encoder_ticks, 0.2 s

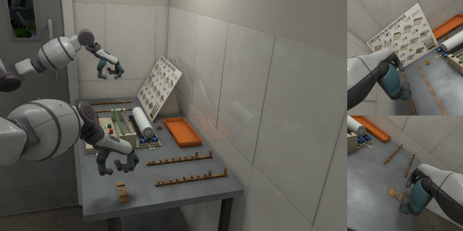R joints 82 61 -92 119 30 -62 74, 626 -237 872, 0 -1 -100, 100 1 0, 19, tips 24 31 134, 25 86 136, 9 54 92. L joints 33 42 10 100 43 -83 0, 684 544 974, 0 -1 -100, -100 -1 0, 24, tips 24 -27 133, 25 -89 135, 9 -54 93. Torso joints 519. Base. Camera 523 -1140 1476, 28 88 -39, 96 -28 5
2985,2744,1002,3407,2393,1346,2895,19,24,31,134,25,86,136,9,54,92,2427,2528,2157,3181,2539,1107,2050,24,24,-27,133,25,-89,135,9,-54,93,519,0,0,2048

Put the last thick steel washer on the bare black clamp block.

2985,2757,1003,3403,2397,1360,2885,19,24,31,134,25,86,135,9,54,92,2427,2529,2156,3181,2539,1107,2050,23,24,-28,133,25,-89,135,9,-54,93,518,0,0,2048
